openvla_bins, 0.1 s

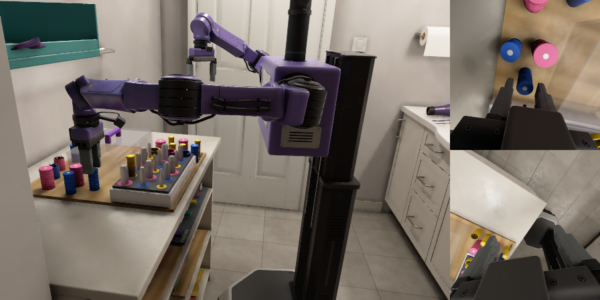R -97 -294 1384, -3 94 35, 84 -16 52, 94. L -378 46 949, -4 94 34, 7 -34 94, 38. Camera 1266, 4 -94 -34

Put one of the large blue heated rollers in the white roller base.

128 128 128 128 128 128 255 128 134 130 128 128 128 104
